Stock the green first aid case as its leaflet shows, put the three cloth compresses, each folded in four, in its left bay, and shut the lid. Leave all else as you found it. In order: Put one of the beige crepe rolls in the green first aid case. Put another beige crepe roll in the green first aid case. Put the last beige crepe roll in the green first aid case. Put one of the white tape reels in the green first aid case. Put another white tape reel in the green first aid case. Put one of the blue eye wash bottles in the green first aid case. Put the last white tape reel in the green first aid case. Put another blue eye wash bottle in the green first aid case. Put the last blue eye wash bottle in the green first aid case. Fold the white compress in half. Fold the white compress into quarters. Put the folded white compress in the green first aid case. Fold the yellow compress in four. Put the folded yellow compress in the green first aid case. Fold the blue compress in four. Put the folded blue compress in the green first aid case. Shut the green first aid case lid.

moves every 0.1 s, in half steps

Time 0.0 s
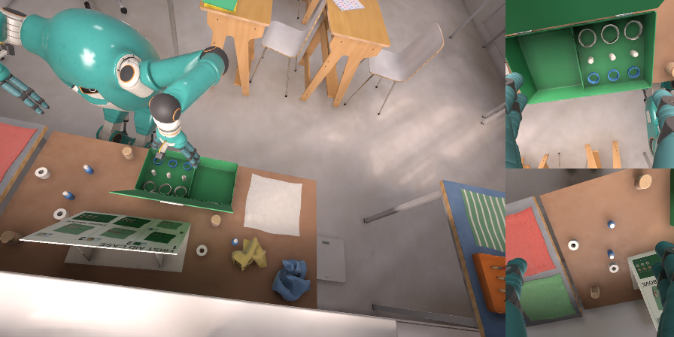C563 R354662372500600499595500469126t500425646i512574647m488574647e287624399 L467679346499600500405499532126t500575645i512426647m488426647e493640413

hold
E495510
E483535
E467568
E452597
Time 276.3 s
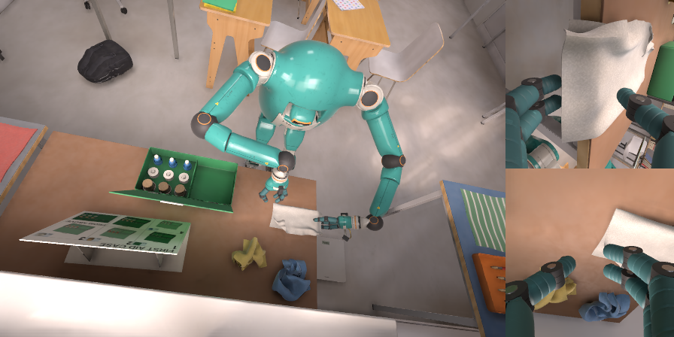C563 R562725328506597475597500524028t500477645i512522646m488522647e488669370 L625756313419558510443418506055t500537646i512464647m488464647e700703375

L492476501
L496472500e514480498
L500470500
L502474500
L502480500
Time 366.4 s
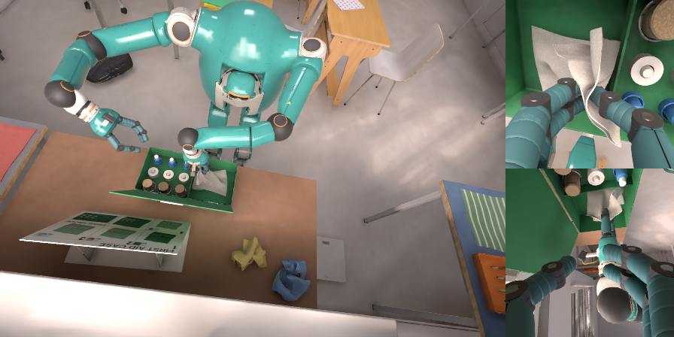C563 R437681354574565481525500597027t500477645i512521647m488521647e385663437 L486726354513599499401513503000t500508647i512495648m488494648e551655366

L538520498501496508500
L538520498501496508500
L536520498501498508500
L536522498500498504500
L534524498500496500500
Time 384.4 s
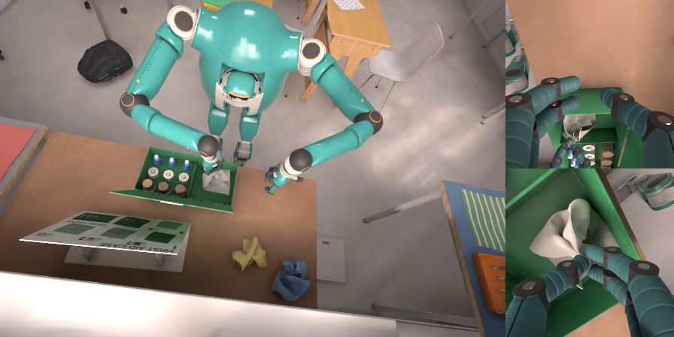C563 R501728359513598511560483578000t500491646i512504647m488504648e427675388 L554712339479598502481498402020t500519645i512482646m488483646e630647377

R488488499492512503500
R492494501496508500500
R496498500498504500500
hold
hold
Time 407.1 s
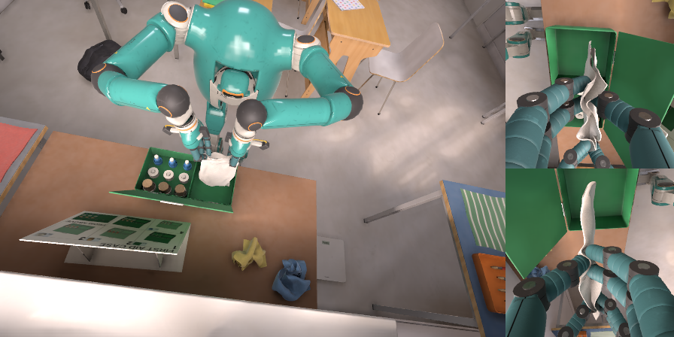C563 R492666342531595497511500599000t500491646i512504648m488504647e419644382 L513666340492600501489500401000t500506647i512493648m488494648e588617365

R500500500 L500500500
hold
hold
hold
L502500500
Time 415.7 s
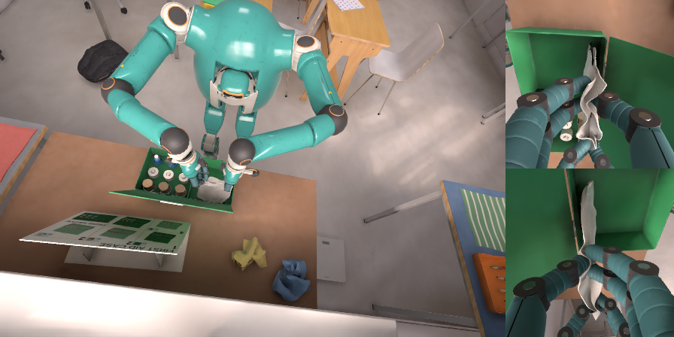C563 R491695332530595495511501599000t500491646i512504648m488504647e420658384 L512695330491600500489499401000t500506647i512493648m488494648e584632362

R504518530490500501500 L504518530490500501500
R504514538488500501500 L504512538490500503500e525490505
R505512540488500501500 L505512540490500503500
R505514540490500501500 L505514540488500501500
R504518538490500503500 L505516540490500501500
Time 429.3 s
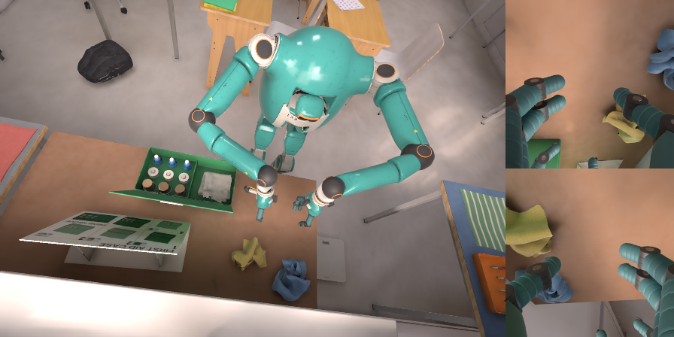C563 R553724312518595475541516590059t500461645i512538646m488537646e486672377 L588721309486598483507484402049t500534646i512467647m488467647e664643344

R463508456496534496500 L493492455497482506500
R463508456496534496500 L493492455497482508500
R465508456496532496500 L491490457497482508500
R465508458496532496500 L491492457497482506500
R465506460496532496500 L491492459497484506500
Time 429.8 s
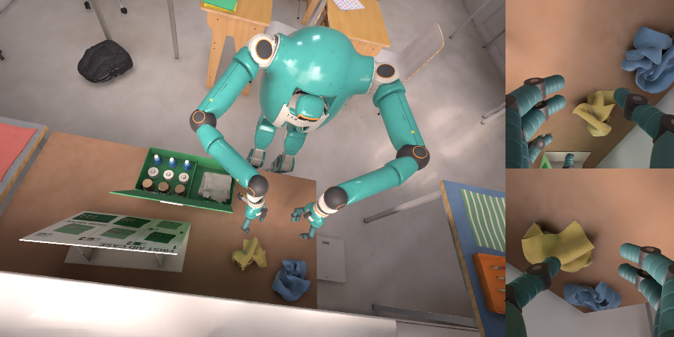C563 R543726300513594467567516572059t500461645i512538646m488537646e487673376 L586719297483596478525483405049t500534646i512467647m488467647e660644344

R468506463498528496500 L492492463497486506500
R479504474498520498500 L495494472498488504500
R488502483498512498500 L498498484498492502500
R495502493 L499500492
hold
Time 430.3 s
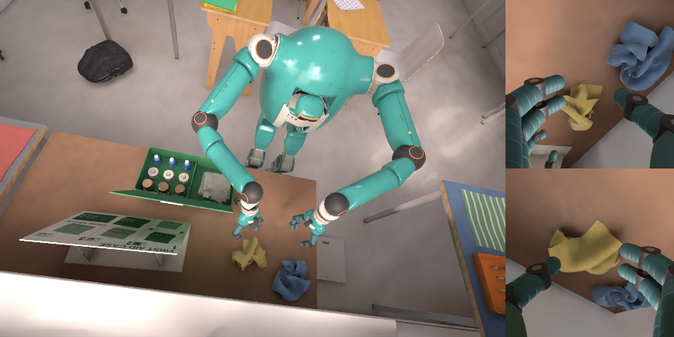C563 R537727293510593464579515560059t500461645i512538646m488537646e488674376 L585717290482595475534482408049t500534646i512467647m488467647e657645343

L500500500
R500500500
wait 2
R498500500
R496500500 B500501500
R494500501 B500503500
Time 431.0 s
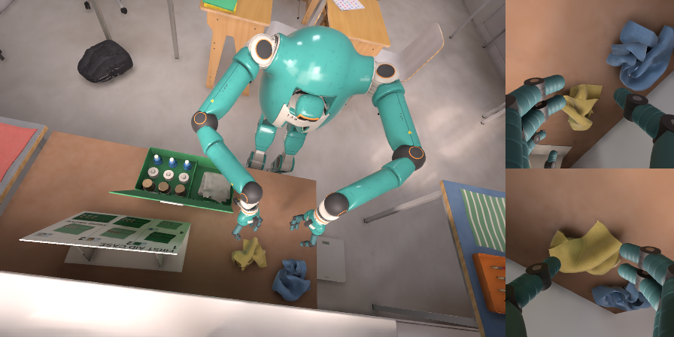C563 R537728293510593464579515560059t500461645i512538646m488537646e488674376 L585717290482595475534482408049t500534646i512467647m488467647e658645343

R492500501 B500505500
R488500501 B500507500
R484500504 B500508500
R482500504 B500510499
R478500503 B501511499
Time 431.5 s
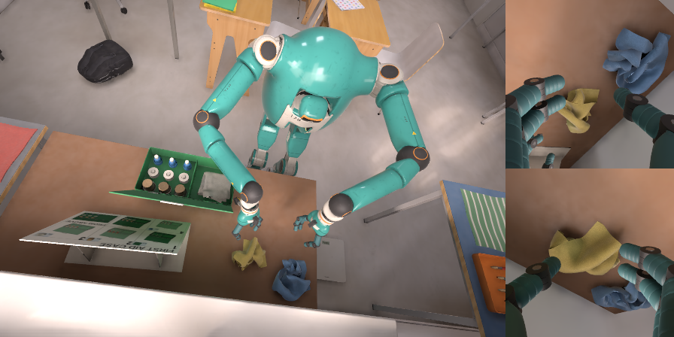C563 R537728293509593464579515560059t500461645i512538646m488537646e490673377 L589717290482595475534482408049t500534646i512467647m488467647e661645343

R478500503 B501512499
R476500503 B500513500
R474500503 B500514500
R472498505 B500515500
R470500504 B501515499
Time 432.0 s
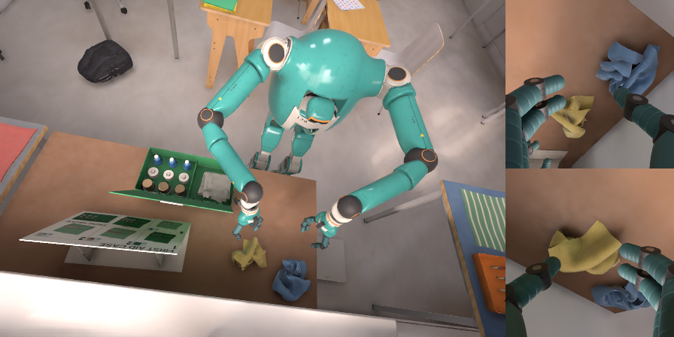C563 R537727293509593464579515560059t500461645i512538646m488537646e493673379 L597717289482595475534482408049t500534646i512467647m488467647e669645342

R470500504 B501516499
R470500504 B500516499
R470500506 B500516499
R468498506 B500516500
R470500504 B501516500
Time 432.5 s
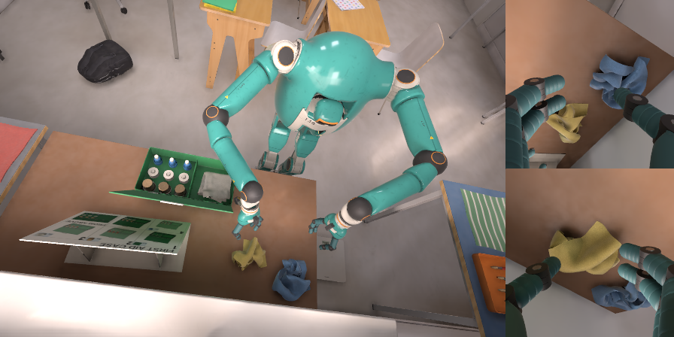C563 R537727293509593464579515560059t500461645i512538646m488537646e497672381 L605717288482595475533482407049t500534646i512467647m488467647e677645340

R470502504 B501516499
R472502503 B501515499
R474500503 B500514500
R474498503 B500513500
R476500505 B500512499
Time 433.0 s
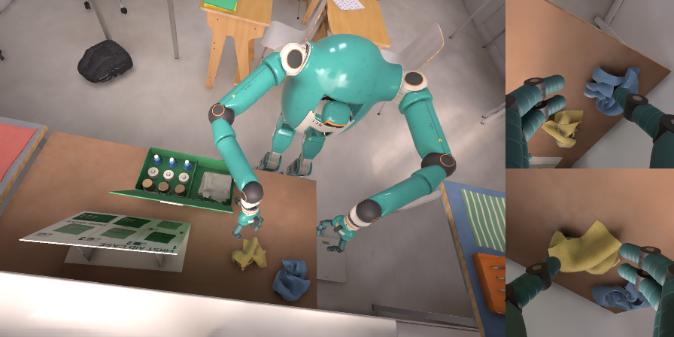C563 R537727293509593464579516559059t500461645i512538646m488537646e502671383 L613717286481595475533482407049t500534646i512467647m488467647e685645339

R480500502 B500511499
R482500502 B500510500
R484500502 B500508500
R486500502 B501507500
R490500501500498500500 B501505500
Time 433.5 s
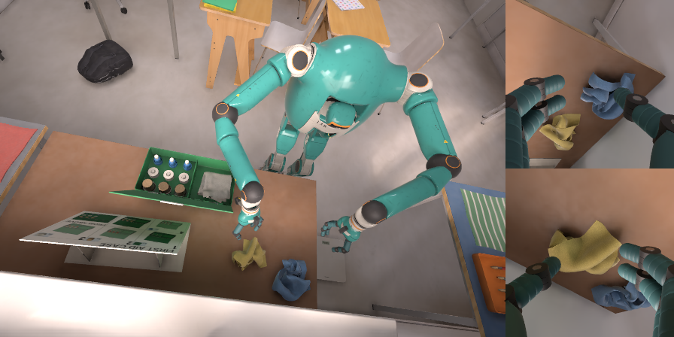C563 R537727293509593464579516559059t500461645i512538646m488537646e505670384 L617717286481595475533482407049t500534646i512467647m488467647e690645338

R494500501 B500503500
hold
R498500502
hold
hold
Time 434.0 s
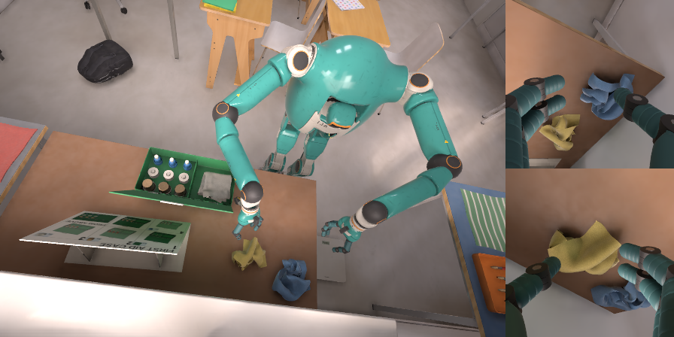C563 R537728293509593464579516560059t500461645i512538646m488537646e505670385 L617717286481595475533482407049t500534646i512467647m488467647e690645338

hold
hold
R500498500 L500498500
R500496498 L500496500
R500494498e490506497 L500494498e509504491
Re483516496 Le514512484
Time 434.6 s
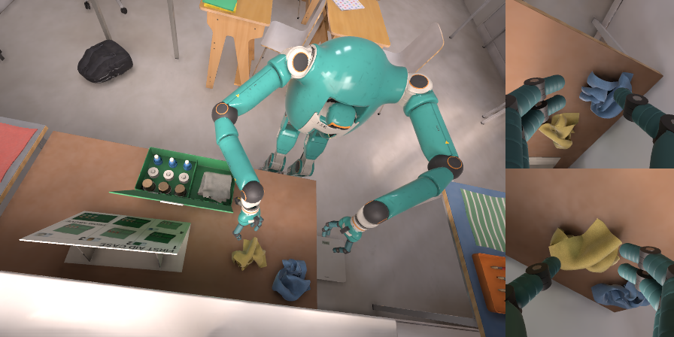C563 R537727293509593464578515560059t500461645i512538646m488537646e505670384 L617717286481595475533482407050t500534646i512467647m488467647e691645338

R500502502500500500500e479524495 Le516518480
R500488496e481520492 Le516514482
Re483524492 Le514522482
R500496498e485524492 L500498500e512524484
R500498498e487524492 Le510522487
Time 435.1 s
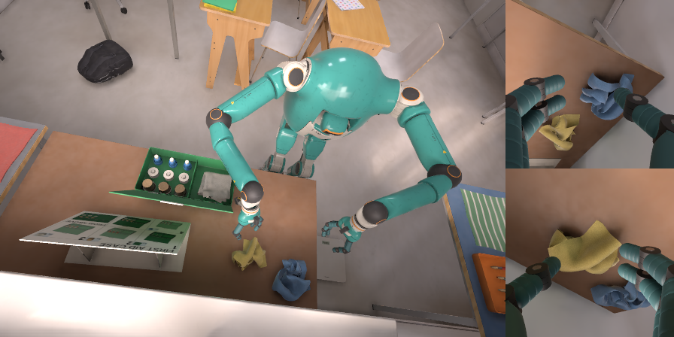C563 R537727293509593463578516560059t500461645i512538646m488537646e500677383 L617717286481595475533482407050t500534646i512467647m488467647e695652333

R500500498e489522491 Le509520489
Re493520493 L500502500e505518491
R500500500e495514495 Le503514494
Re498508496
hold
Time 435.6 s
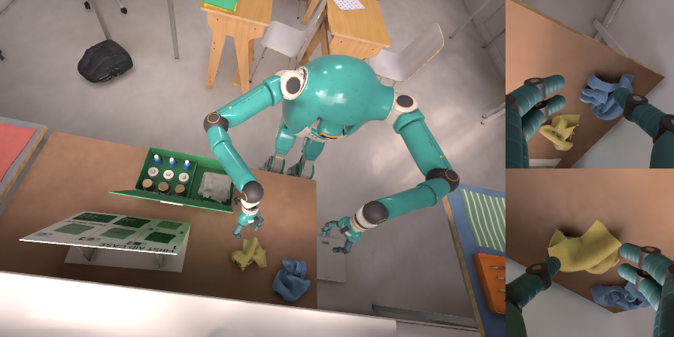C563 R537727293509593463578516560059t500461645i512538646m488537646e498682381 L618717286481595475533482407050t500534646i512467647m488467647e696656330

hold
hold
hold
hold
R502504500502504500500t500507500i500493500m500493500 L500500502500502502500
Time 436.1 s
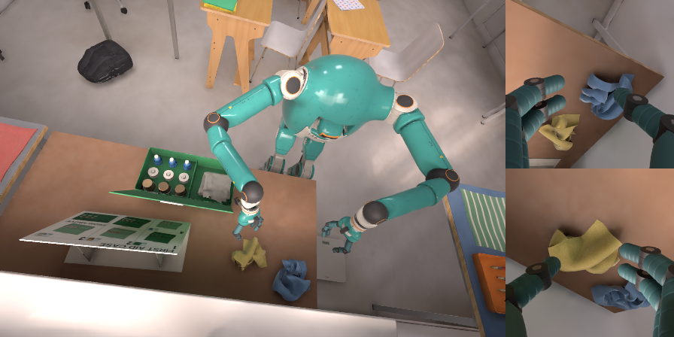C563 R537727293509593464579516560059t500461645i512538646m488537646e498682381 L617717286481595475533482407050t500534646i512467647m488467647e696656330

R502504498504508500500t500512500i500488500m500488500 L501498506500504504500
R503506494508514499500t500512500i500488500m500488500 L501494512503508508500
R505510491510522499500m500493500 L502492516504514514500
R505512491512526497500i500497499 L502492520504516516500
R505514491514528496500t500503500i500497500m500497500 L503490522506516515500
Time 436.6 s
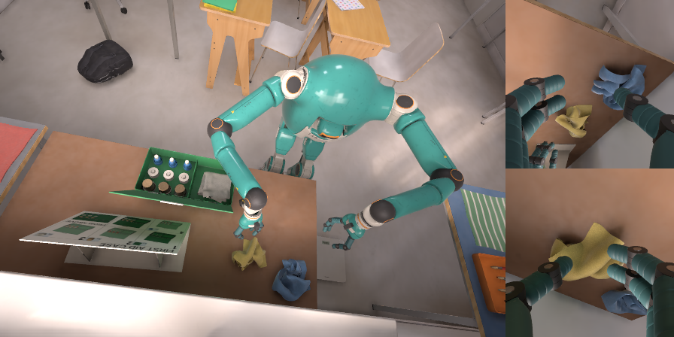C563 R538730291505595471589509545035t500474645i512526646m488526646e502683376 L618715290469593480524488404050t500534646i512467647m488467647e703657332

R505512489514528498500i500498500m500498500 L503488522506518517500
R505512489514528498500t500505499i500496500m500496499 L503490522504518518500
R505512489514528498500t500501500i500500501m500499500 L503490522504518518500
R505514489514528498500t500504499i500498499m500497499 L503488522506518515500
R505514489514528496500t500500501i500499500m500499500 L503488522506518515500
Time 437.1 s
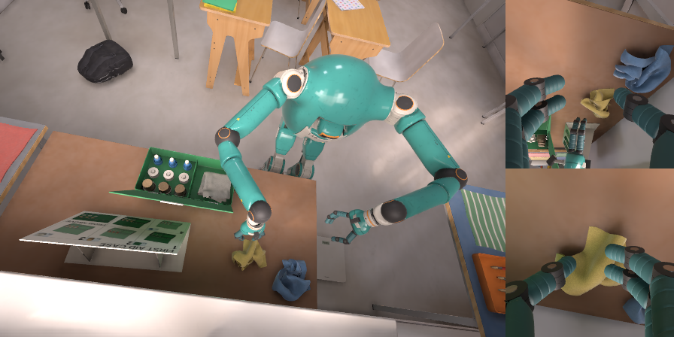C563 R540733289501599483598502521027t500478645i512523646m488522646e509684368 L618712296452588491509495401050t500534646i512467647m488467647e712660335

R505514489514528496500t500502500i500497500 L503490522504516518500
R505518489514528498500t500505499i500496500m500497500 L503492522504516518500
R505524489514528500500t500499500i500500501m500500501 L503490522506518515500
R503528492514526500500i500501500 L502490520506518515500
R501528492512524500500 L502492518504514514500
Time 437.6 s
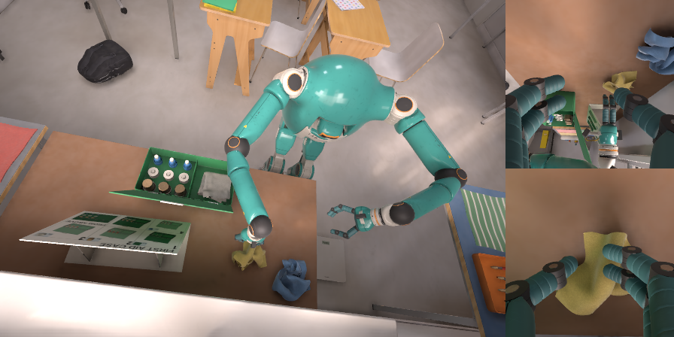C563 R540739286500600497600500496026t500478645i512521647m488522647e519685361 L618709302439579503493499400050t500534646i512467647m488467647e718664338

R501522494508516501500 L501494512503510510500
R502514498506510499500 L499496508503506506500
R500506498 L499498504502504504500
L500500502
L500500500500500500500
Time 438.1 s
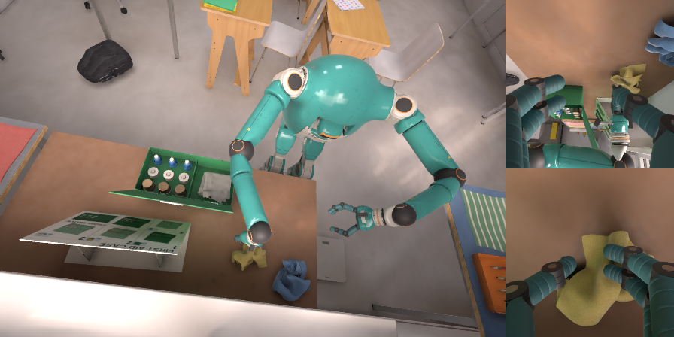C563 R541742285500600500599500489027t500477645i512522646m488522647e523686358 L618708304436577507489500401050t500534646i512467647m488467647e719666339

L500500500
hold
hold
R500504500t500501500i500499500m500498500
R500508500t500505499i500496499m500496499
R500514500t500501500i500499500m500498500
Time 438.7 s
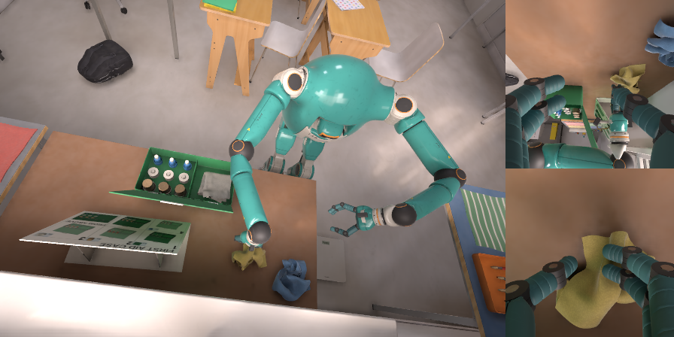C563 R541743285500600500599500489023t500480645i512520646m488520646e523686358 L618708304436577507489500401050t500534646i512467647m488467647e719666339

R500520498t500504499i500497499m500496499
R500524498t500500501i500500501m500499500
R500526498t500499500m500501500
R500524498t500498501
R500522498498500502500
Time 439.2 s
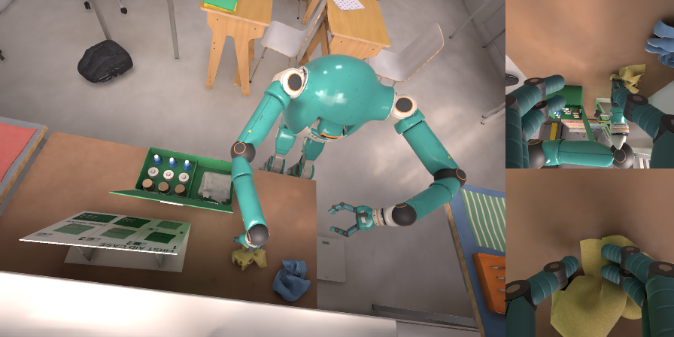C563 R540749285500600500599500489023t500479645i512520647m488519646e525688358 L618708304436577507489500401050t500534646i512467647m488467647e719666339

R500516500
R500510500500500500500
hold
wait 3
R500502500
R500504500
